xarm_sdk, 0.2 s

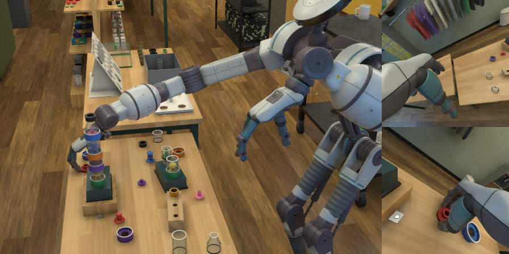R 962 -454 21, 0 0 -100, 97 -26 0, 46, tips 21 21 153, 34 85 155, 9 90 155. L 662 458 502, 1 0 -100, -100 0 -1, 119, tips 22 14 152, 30 -130 154, 6 -130 154. Base. Camera 1311 1374 1123, -38 -81 -45, -90 43 -1
right.set_servo_cartesian([962.3, -454.5, 21.0, -179.8, 0.2, 74.9])
right.set_gripper_position(329)
right.move_thumb(21.2, 20.9, 153.3)
right.move_index(34.1, 84.6, 155.0)
right.move_middle(9.1, 90.2, 154.6)
left.set_servo_cartesian([662.2, 458.3, 502.5, -179.5, 0.2, -90.1])
left.set_gripper_position(850)
left.move_thumb(21.5, 13.6, 151.9)
left.move_index(29.9, -129.6, 153.6)
left.move_middle(5.8, -130.1, 154.5)
base.move(0.0, 0.0, 0.0)

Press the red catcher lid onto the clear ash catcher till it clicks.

right.set_servo_cartesian([962.3, -454.5, 20.7, -179.8, 0.2, 74.9])
right.set_gripper_position(204)
right.move_thumb(22.2, 32.9, 152.3)
right.move_index(33.1, 82.6, 154.0)
right.move_middle(9.2, 85.2, 153.6)
left.set_servo_cartesian([662.2, 458.3, 502.6, -179.5, 0.2, -90.1])
base.move(-0.1, -0.1, 0.0)
